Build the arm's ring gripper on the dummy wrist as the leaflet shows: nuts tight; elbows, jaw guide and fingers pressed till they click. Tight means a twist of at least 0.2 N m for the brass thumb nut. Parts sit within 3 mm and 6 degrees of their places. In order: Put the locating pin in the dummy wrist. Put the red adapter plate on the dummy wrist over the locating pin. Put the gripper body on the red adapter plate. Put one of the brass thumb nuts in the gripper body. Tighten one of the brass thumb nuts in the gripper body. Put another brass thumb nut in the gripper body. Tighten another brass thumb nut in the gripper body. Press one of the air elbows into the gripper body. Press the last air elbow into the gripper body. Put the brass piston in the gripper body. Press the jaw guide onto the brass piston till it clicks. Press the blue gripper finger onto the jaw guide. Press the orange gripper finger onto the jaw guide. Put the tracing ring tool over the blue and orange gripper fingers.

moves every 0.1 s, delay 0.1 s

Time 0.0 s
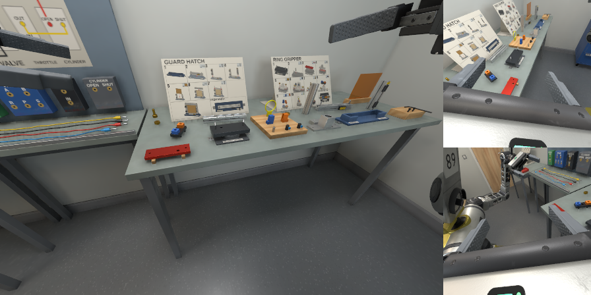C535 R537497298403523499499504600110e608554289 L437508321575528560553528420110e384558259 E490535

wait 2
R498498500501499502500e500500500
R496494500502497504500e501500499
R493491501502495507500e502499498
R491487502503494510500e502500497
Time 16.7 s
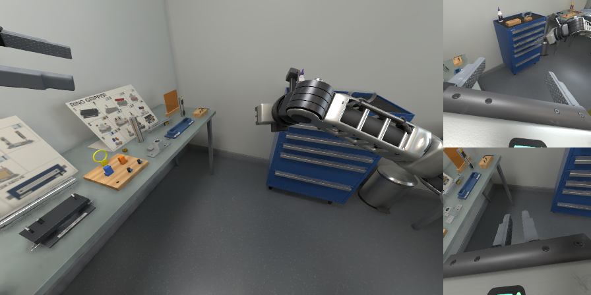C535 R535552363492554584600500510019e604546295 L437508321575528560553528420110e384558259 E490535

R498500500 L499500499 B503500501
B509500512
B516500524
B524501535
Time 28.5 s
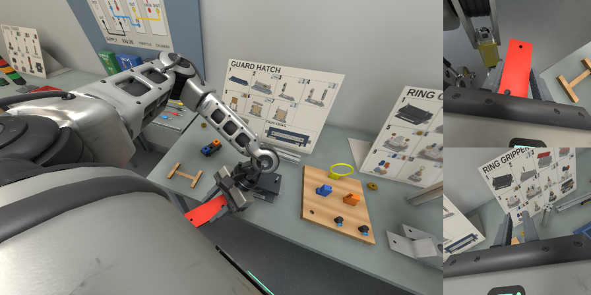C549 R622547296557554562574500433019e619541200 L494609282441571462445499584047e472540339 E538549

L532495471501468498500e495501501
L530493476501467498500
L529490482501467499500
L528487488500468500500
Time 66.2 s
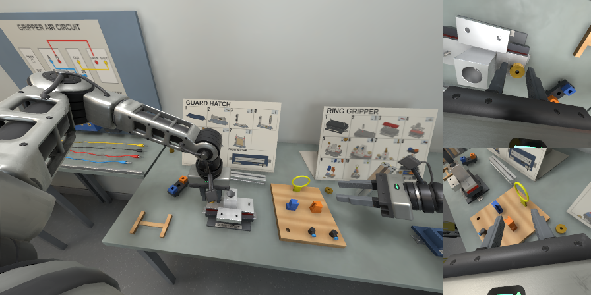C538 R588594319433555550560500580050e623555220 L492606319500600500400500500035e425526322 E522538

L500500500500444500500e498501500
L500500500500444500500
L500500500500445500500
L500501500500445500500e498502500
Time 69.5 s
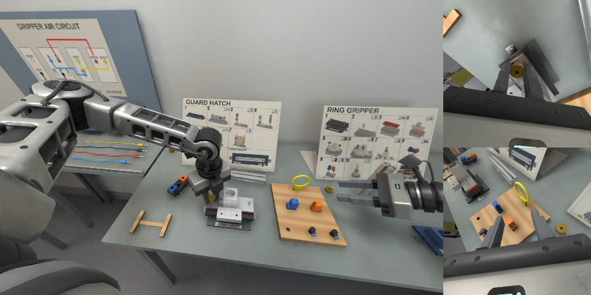C538 R588594319433555550560500580050e623555220 L492606319500600500593500536025e423530322 E522538

L500500500500556500500
L500500500500556500500
L500500500500555500500
L500500500500555500500
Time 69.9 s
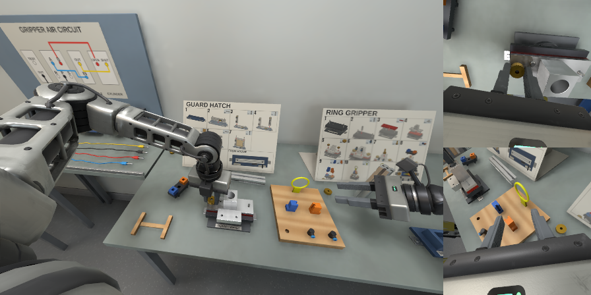C538 R587596319433554550560500580050e623556220 L492608319500600500589500455025e423531322 E522538

L501500500500556500500e502497500
L501500500500556500500
L501500500500556500500e500497500
L501500500500555500500
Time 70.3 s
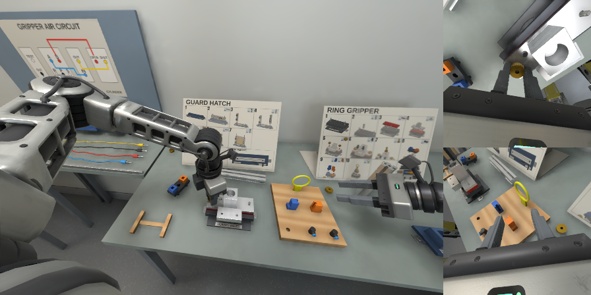C538 R588594319433555550560500580050e623555220 L492606319500600500526500403025e424528322 E522538

L501500500500555500500e503495501
L501500500500556500500
L501500500500556500500
L501500500500555500500
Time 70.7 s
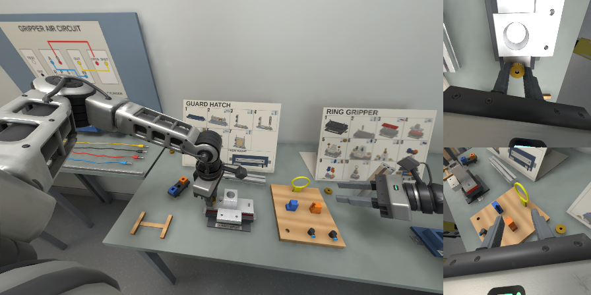C538 R588595319433555550560500580050e623555220 L492608319500600500445500416025e425528322 E522538

L501500500500555500500
L501500499499556500500e500496500
L501500499499556500500
L501500499500556500500
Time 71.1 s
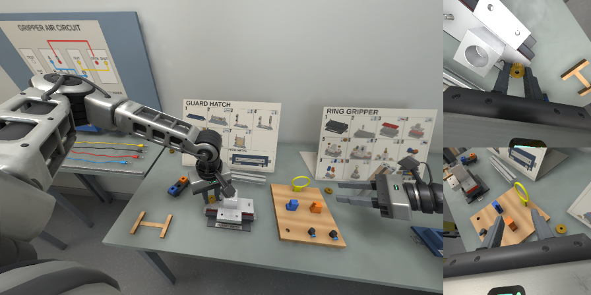C538 R588594319433555550560500580050e623555220 L492607319500600500401500485025e425526322 E522538

L500500499500556500500e501497500
L500500499500555500500
L500500499500555500500
L500500499500556500500
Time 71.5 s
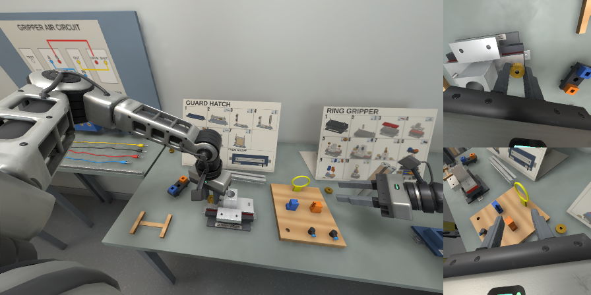C538 R588594319433555550560500580050e623555220 L492607319500600500422500563025e425525322 E522538

L500500499500556500500e501497500
L500500500500555500500
L500500500500543500500
L500500500500521500500
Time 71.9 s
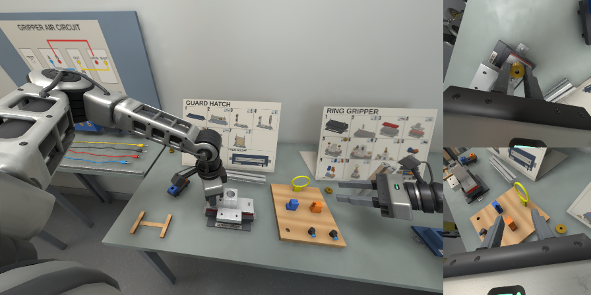C538 R588594319433555550560500580050e623555220 L492607319500600500482500598025e425525322 E522538

hold
hold
L500500500500500500510
hold
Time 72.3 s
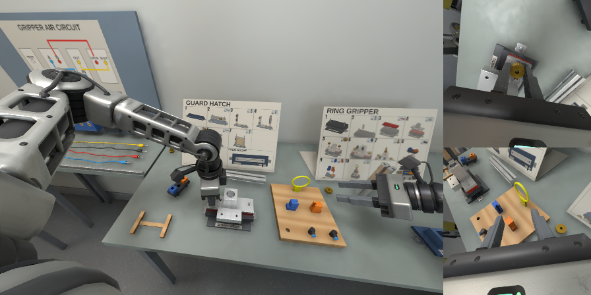C538 R588594319433555550560500580050e623555220 L492607319500600500493500600035e425525322 E522538

hold
hold
L500500500500496500500
L500500500500476500500
L500500500500456500500e500499500
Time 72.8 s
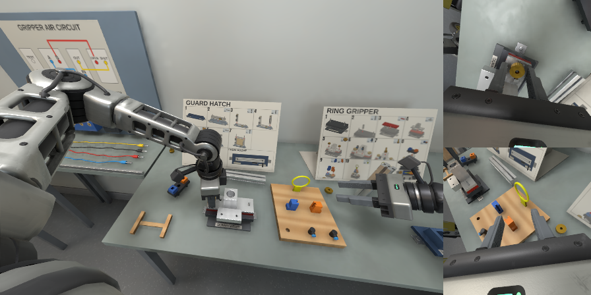C538 R588594319433555550560500580050e623555220 L492607319500600500486500599035e425525322 E522538

L500500500500447500500
L500500500500445500500
L500500500500444500500e499501500
L500500500500444500500
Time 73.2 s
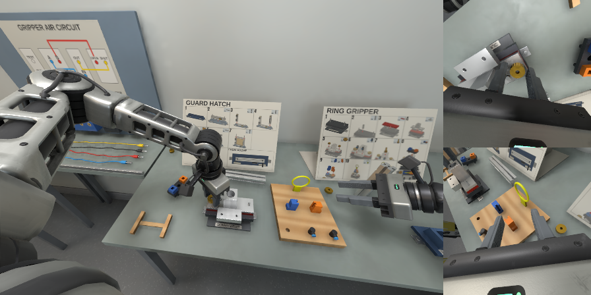C538 R588594319433554550560500580050e623555220 L492607319500600500419500559035e425525322 E522538

L500500500500445500500
L500500500500445500500e499501500
L500500500500444500500
L500500500500444500500
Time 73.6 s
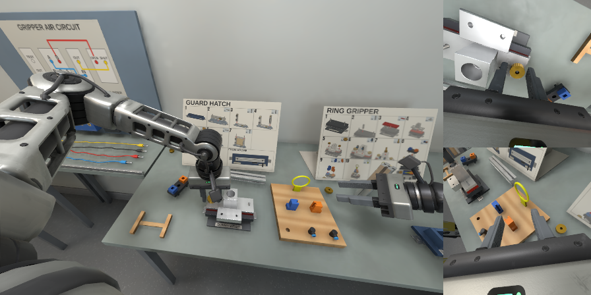C538 R588594319433555550560500580050e623555220 L492607319500600500402500480035e425526322 E522538

L500500500500444500500e498501500
L500500500500445500500
L500500500500445500500
L500500500500444500500e499501500
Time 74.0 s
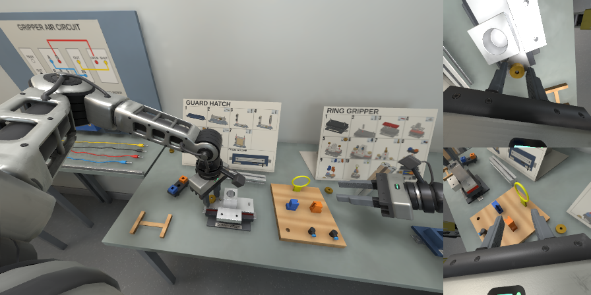C538 R588594319433555550560500580050e623555220 L492607319500600500450500414035e424527322 E522538

L500500500500444500500
L500500500500445500500
L500500500500445500500e500500500
L500500500501445500500
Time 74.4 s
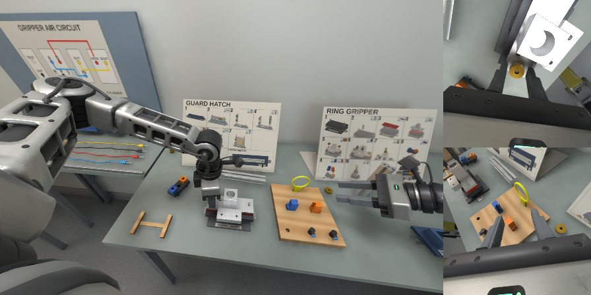C538 R588595319433554550560500580050e623555220 L492607319500600500521500402035e424528322 E522538

L500500500501444500500
L500500500500444500500
L500500500500445500500e500500500
L500500500500445500500
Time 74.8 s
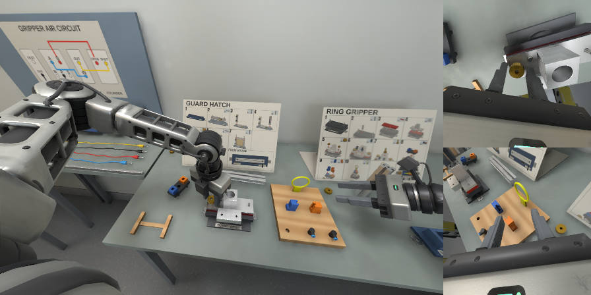C538 R588595319433554550560500580050e623555220 L492608319500600500592500460035e424530322 E522538

L500500500500444500500
L500500500500444500500
L500500500500445500500e501501500
L500500500500445500500
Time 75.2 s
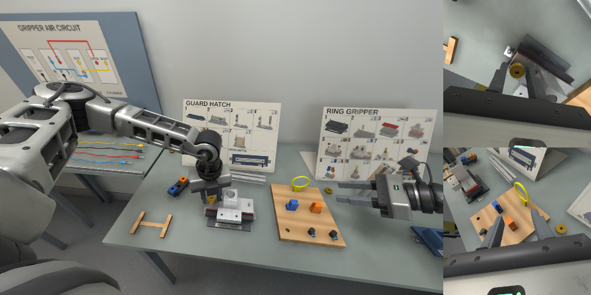C538 R588595319433555550560500580050e623555220 L492607319500600500595500532035e423531322 E522538

L500500500500445500500
L500500500500448500500
L500500500500467500500
hold
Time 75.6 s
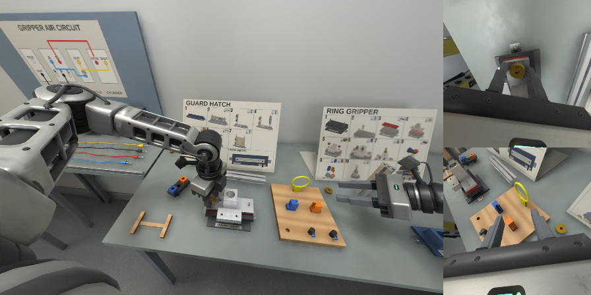C538 R588595319433555550560500580050e623555220 L492607319500600500542500591035e423532322 E522538

hold
hold
L500500500500500500465
hold
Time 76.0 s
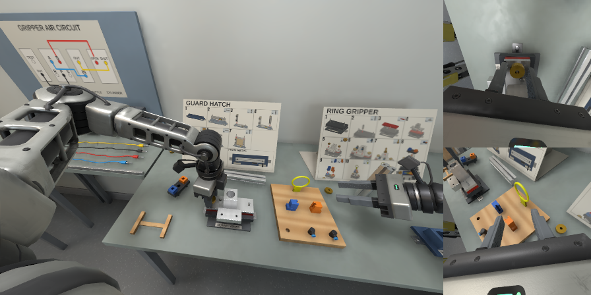C538 R588595319433555550560500580050e623555220 L492607319500600500533500594035e423532322 E522538

hold
hold
L500500500500513500500e500497500
L500500500500535500500
L500500500500550500500
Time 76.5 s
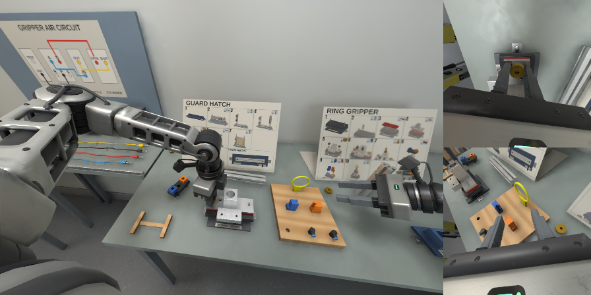C538 R588594319433554550560500580050e623555220 L492607319500600500540500592025e423531322 E522538

L500500500500555500500e502494501
L500500500500556500500
L500500500500556500500
L500500500500555500500
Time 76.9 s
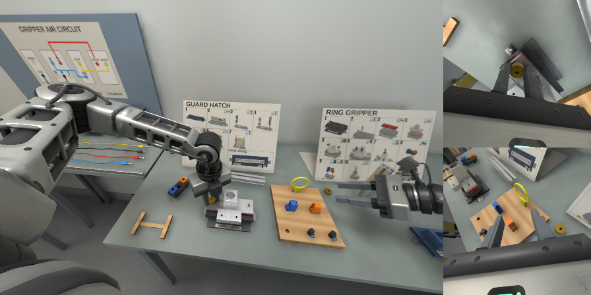C538 R588596319433554550560500580050e623556220 L492609319500600500593500536025e424531322 E522538

L500500500500555500500
L500500500500555500500e502496500
L500500500500556500500
L500500500500556500500
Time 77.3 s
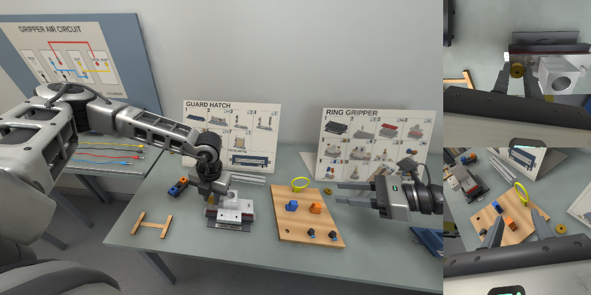C538 R588595319433554550560500580050e623555220 L492608319500600500589500455025e424530322 E522538

L500500500500555500500
L501500500500555500500e503496501
L501500500500556500500
L501500500500556500500
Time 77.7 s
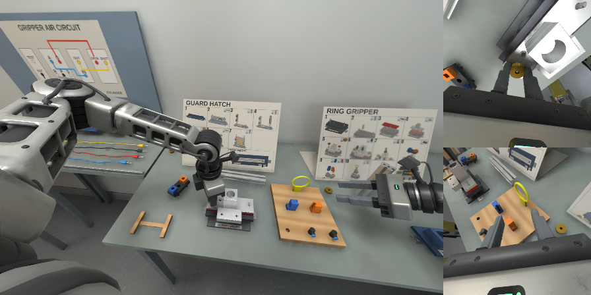C538 R588595319433555550560500580050e623555220 L492608319500600500516500401025e424529322 E522538

L500500500500556500500
L500500500500556500500e502496500
L501500500500555500500
L501500500500555500500
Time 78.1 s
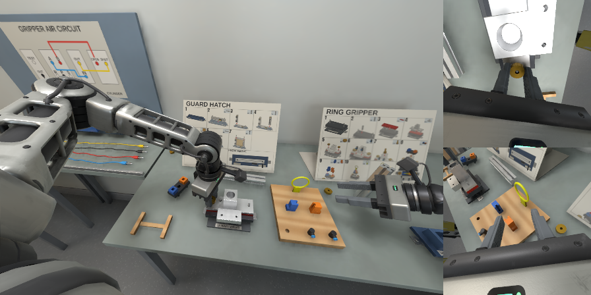C538 R588595319433554550560500580050e623555220 L492608319500600500445500416025e425528322 E522538

L501500500500556500500
L500500500500556500500
L500500500500555500500e503496500
L500500500500555500500
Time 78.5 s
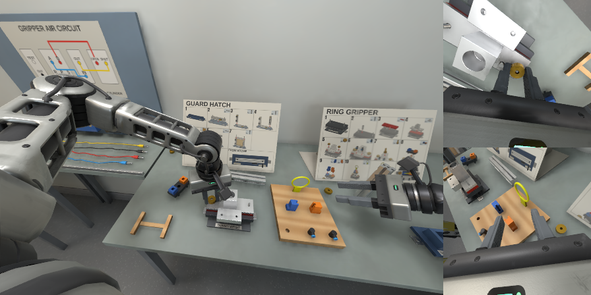C538 R588595319433555550560500580050e623555220 L492608319500600500400500495025e425527322 E522538

L500500500500556500500
L500500500500556500500
L500500500500556500500e502497500
L500500500500555500500
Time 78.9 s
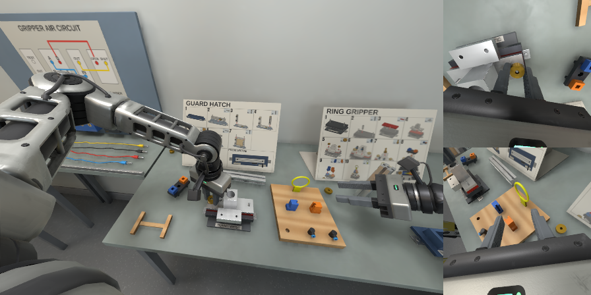C538 R588595319433555550560500580050e623555220 L492608319500600500430500571025e425526322 E522538

L500500500500555500500
L500500500500543500500
L500500500500521500500
hold
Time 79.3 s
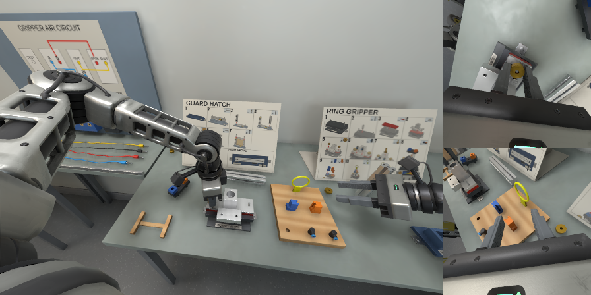C538 R588595319433555550560500580050e623555220 L492608319500600500491500600025e425525322 E522538

hold
L500500500500500500510
hold
hold
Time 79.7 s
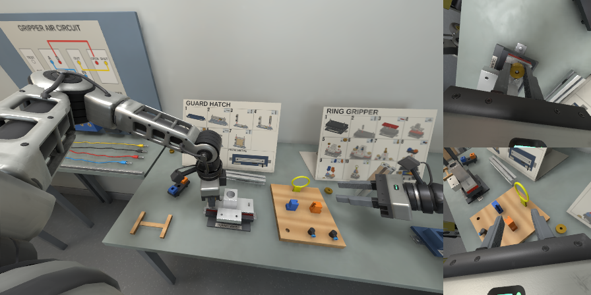C538 R588595319433555550560500580050e623555220 L492608319500600500493500600029e425526322 E522538

hold
L500500500500496500500
L500500500500477500500e502498500
L500500500500456500500
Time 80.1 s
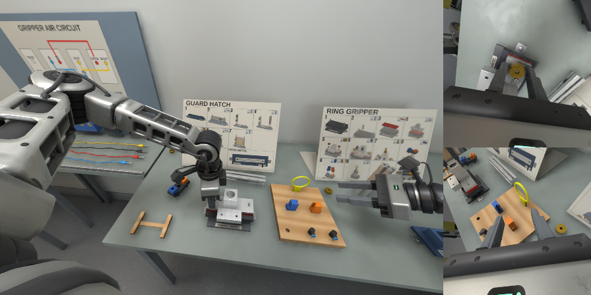C538 R588595319433555550560500580050e623555220 L492608319500600500486500599035e425525322 E522538

L500500500500446500500
L500500500500445500500
L500500500500445500500e500500500
L500500500500444500500
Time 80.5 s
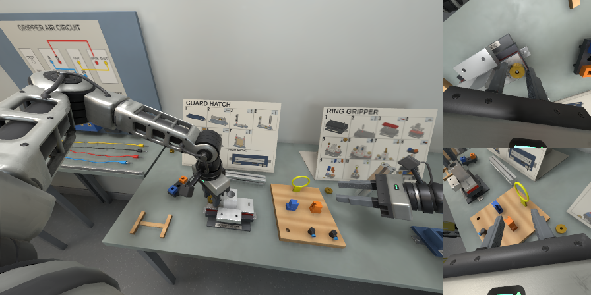C538 R588595319433555550560500580050e623555220 L492607319500600500426500567035e425526322 E522538

L500500500500444500500
L500500500500445500500
L500500500500445500500e499500500
L500500500500444500500
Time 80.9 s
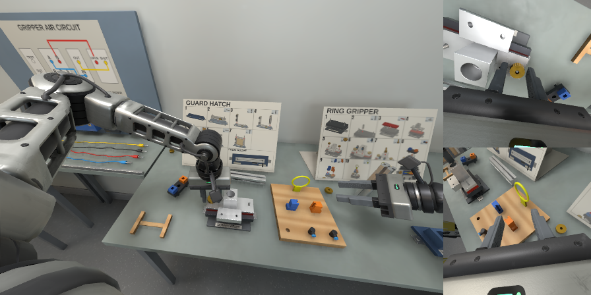C538 R588594319433555550560500580050e623555220 L492607319500600500400500490035e425527322 E522538

L500500500500444500500
L500500500500445500500e499501500
L500500500500445500500
L500500500500445500500
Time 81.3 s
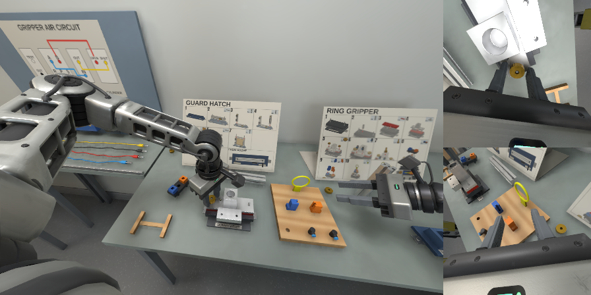C538 R588594319433555550560500580050e623555220 L492607319500600500450500414035e425527322 E522538

L500500500500444500500e500500500
L500500500500444500500
L500500500501445500500
L500500500500445500500
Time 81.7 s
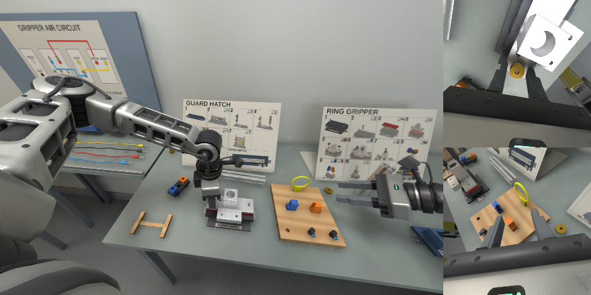C538 R588595319433554550560500580050e623555220 L492607319500600500521500402035e424528322 E522538

L500500500500444500500
L500500500500444500500e501499500
L500500500500445500500
L500500500500445500500
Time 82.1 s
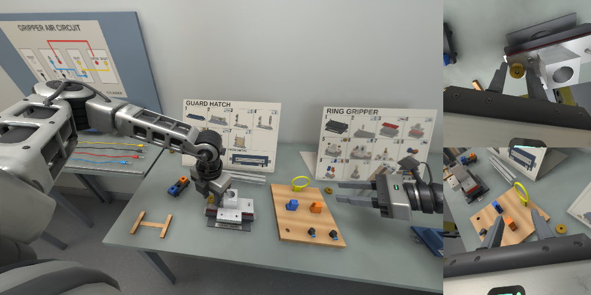C538 R588595319433554550560500580050e623555220 L492607319500600500591500459035e424529322 E522538

L500500500500444500500
L500500500500444500500
L500500500500445500500e501500500
L500500500500445500500
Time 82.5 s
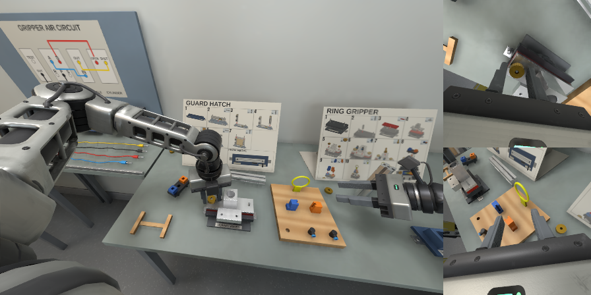C538 R588595319433554550560500580050e623555220 L492607319500600500595500531035e423531322 E522538

L500500500500445500500
L500501499500448500500
L500500500500468500500
L500500500500489500500
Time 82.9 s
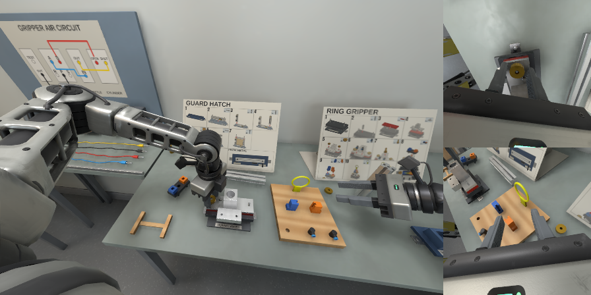C538 R588595319433555550560500580050e623555220 L492608319500600500542500591035e423532322 E522538

hold
hold
L500500500500500501465
hold
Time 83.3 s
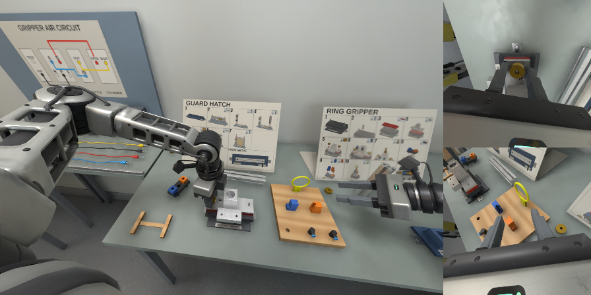C538 R588595319433555550560500580050e623555220 L492608319500600500533500594035e423532322 E522538

hold
hold
L500500500500504500500
L500500500500524500500e499497500
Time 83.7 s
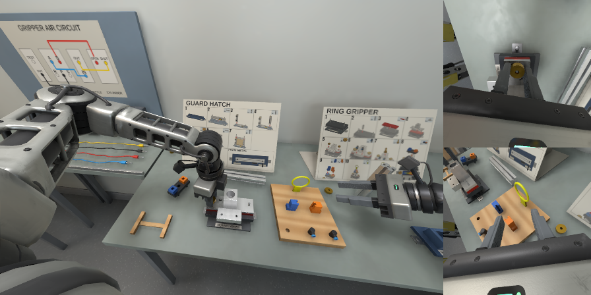C538 R588595319433555550560500580050e623555220 L492608319500600500533500594025e423532322 E522538

L500500500499545500500
L500500500499555500500e500496500
L500500500500557500500
L500500500500557500500
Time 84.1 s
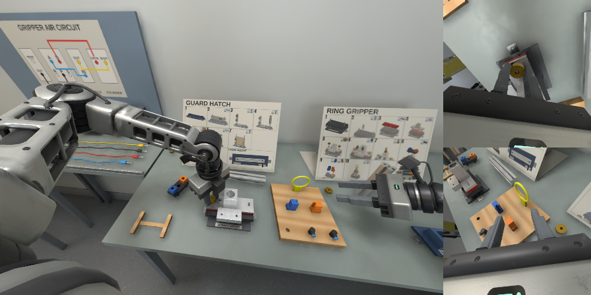C538 R588594319433555550560500580050e623555220 L492607319500600500585500553025e423530322 E522538

L500500500500557500500e501497500
L500500500500557500500
L500500500500557500500e501495501
L500500500500556500500
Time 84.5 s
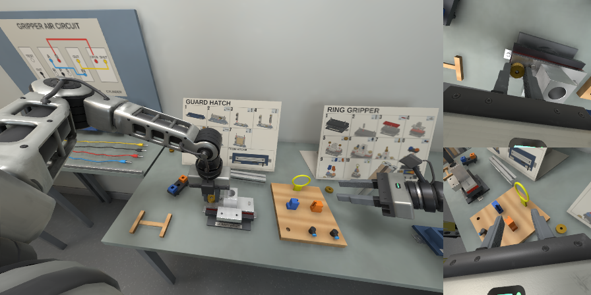C538 R588593319433555550560500580050e623555220 L492606319500600500598500481024e424528322 E522538

L500500500500556500500
L501500500500557500500
L501500500500557500500e500497500
L501500500500557500500
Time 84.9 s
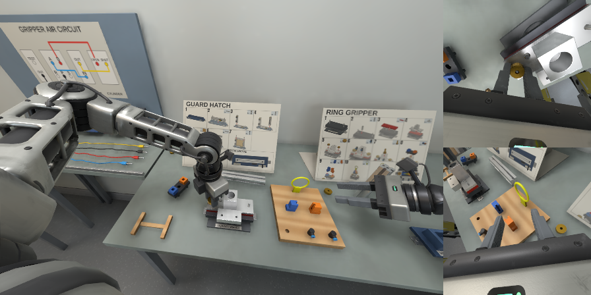C538 R588596319433554550560500580050e623556220 L492609319500600500550500414024e424530322 E522538

L501500500500557500500
L501500500500557500500e502496500
L501500500500557500500
L501500500499557500500
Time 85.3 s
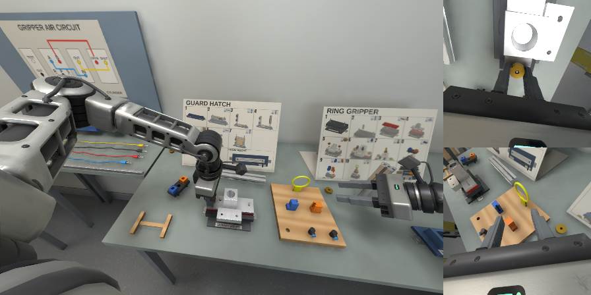C538 R588594319433555550560500580050e623555220 L492607319500600500467500406024e425527322 E522538

L501500500499557500500e502497501
L501500500500557500500
L500500500500557500500
L500500500500556500500
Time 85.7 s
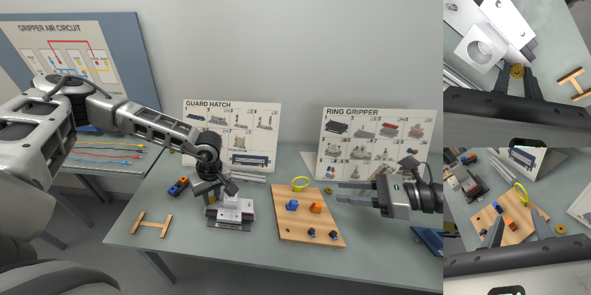C538 R588595319433554550560500580050e623555220 L492608319500600500407500463024e425527323 E522538

L500500500500556500500e503496500
L500500500500557500500
L500500500500557500500
L500500500500557500500
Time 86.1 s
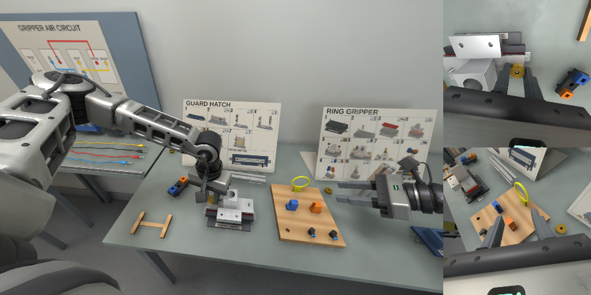C538 R588595319433554550560500580050e623555220 L492608319500600500411500546024e425526323 E522538

L500500500500554500500
L500500500500534500500e502496500
L500500500500513500500
hold
